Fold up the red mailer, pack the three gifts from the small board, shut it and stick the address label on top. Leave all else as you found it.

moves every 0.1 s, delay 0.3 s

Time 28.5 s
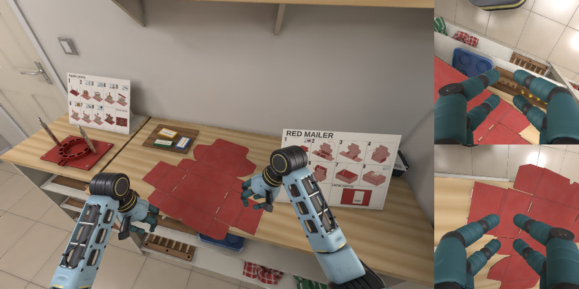C542 R525643335473596507405472512016t519484631i519516631m481516631r481484631e566619266 L440655323517599501402517492016t519516631i519484631m481484631r481516631e423619248 E492542

hold
hold
hold
hold
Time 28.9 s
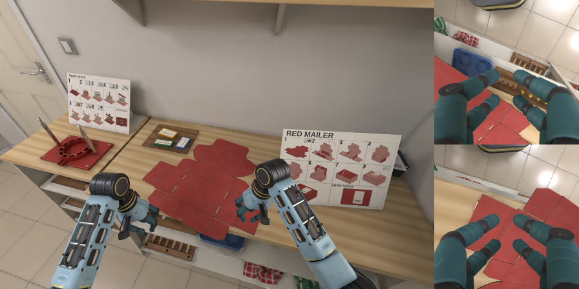C542 R523654330482598499402482494016t519484631i519516631m481516631r481484631e564620264 L440655323517598501402517492016t519516631i519484631m481484631r481516631e423619248 E492542

hold
B502502497
B507509489
B514518478
B522527466
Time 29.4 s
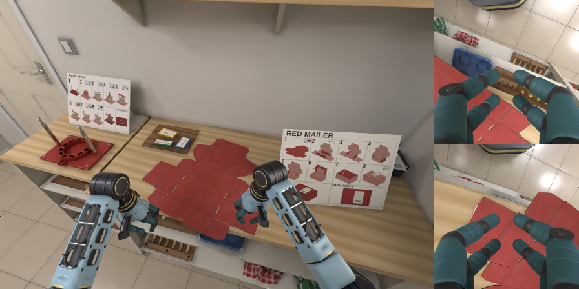C542 R523655330483599499402483492016t519484631i519516631m481516631r481484631e564621263 L440655323517598501402517492016t519516631i519484631m481484631r481516631e423619248 E492542

B529534456
B535541447
B539546440
B543550435
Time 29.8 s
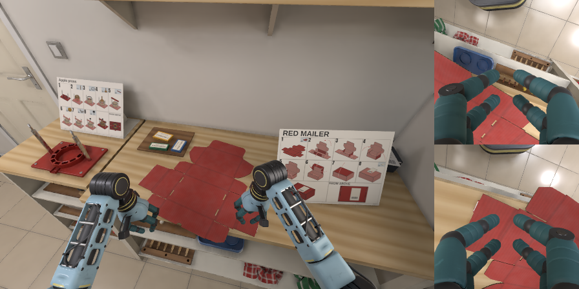C542 R522655330483598499402483492016t519484631i519516631m481516631r481484631e562621265 L439655324517599502402517492016t519516631i519484631m481484631r481516631e421619250 E492542

B545552432
B546553431
B545552432
B543550436
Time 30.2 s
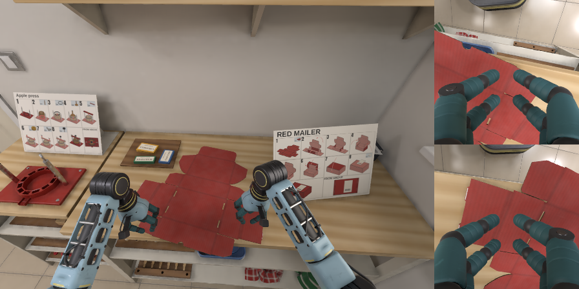C542 R523655330483599499402483492016t519484631i519516631m481516631r481484631e564621264 L440655324517599501402517492016t519516631i519484631m481484631r481516631e423619249 E492542

B539546441
B535540448
B529534456
B522526466
